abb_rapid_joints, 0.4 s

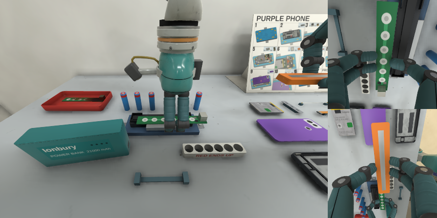R joints 96 89 -77 131 -83 79 63, 367 -263 170, -1 1 -100, -100 -2 1, 18, tips 0 -17 145, 12 18 146, -12 18 146. L joints 105 32 -93 105 -92 70 97, 375 -21 57, -3 0 -100, 100 2 -3, 19, tips 0 20 130, 12 -16 131, -12 -16 131. Torso joints 444. Base. Head 0 38. Camera 191 0 236, 79 0 -62, 0 -100 0
T_ROB_R: MoveAbsJ [96.0,89.1,-77.3,131.4,-82.9,79.1,62.7], vmax, fine, tool0;
T_ROB_R: g_MoveTo 18.4;
T_ROB_R: Set_thumb [0.0,-17.5,144.9];
T_ROB_R: Set_index [11.5,18.0,146.0];
T_ROB_R: Set_middle [-11.5,18.0,146.0];
T_ROB_L: MoveAbsJ [105.4,31.8,-93.4,105.3,-92.0,70.1,96.6], vmax, fine, tool0;
T_ROB_L: g_MoveTo 19.4;
T_ROB_L: Set_thumb [0.0,20.4,129.9];
T_ROB_L: Set_index [11.5,-16.1,130.7];
T_ROB_L: Set_middle [-11.5,-16.1,130.8];
Set_torso [444.0];
Set_base [0.0,0.0,0.0];
Set_head [-0.1,38.1];

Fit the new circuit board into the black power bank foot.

T_ROB_R: MoveAbsJ [96.0,89.2,-77.2,131.4,-82.9,79.1,62.6], vmax, fine, tool0;
T_ROB_R: g_MoveTo 3.8;
T_ROB_R: Set_thumb [0.0,12.6,128.9];
T_ROB_R: Set_index [11.5,-5.8,135.1];
T_ROB_R: Set_middle [-11.5,-5.8,135.1];
T_ROB_L: MoveAbsJ [103.4,34.8,-94.2,101.1,-92.0,69.0,89.2], vmax, fine, tool0;
T_ROB_L: g_MoveTo 4.5;
T_ROB_L: Set_thumb [0.0,15.4,128.0];
T_ROB_L: Set_index [11.5,-11.4,128.5];
T_ROB_L: Set_middle [-11.5,-11.4,128.5];
Set_base [-0.2,-0.1,0.0];
